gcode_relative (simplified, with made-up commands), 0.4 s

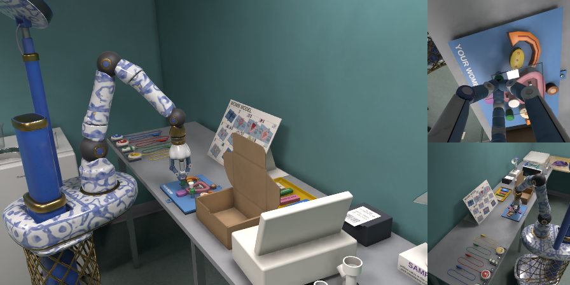R 308 -231 956, 1 -1 -100, 48 -88 1, 0, tips 0 -8 147, 6 3 147, -6 3 147. Base. Camera -632 -1475 1657, 63 70 -34, 73 -68 -5

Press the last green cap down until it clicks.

G91 G1 X-0.1 Y-0.2 Z-14.8
M100 (thumb) 0.0 4.4 -1.8
M100 (index) -4.9 -3.4 -3.5
M100 (middle) 5.1 -2.9 -3.3
